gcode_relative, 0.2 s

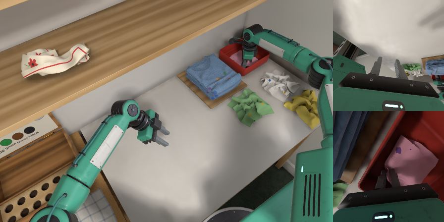R 735 -532 21, 1 1 -100, 73 -68 0, 15. L 519 102 171, -35 -45 -82, 80 -61 0, 38. Base. Camera 134 279 938, 52 -26 -81, -53 -84 -7

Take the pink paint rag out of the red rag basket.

T1 G91 G1 X2.6 Y-2.2 Z0.3 A0.0 B0.0 C0.0 S7.8
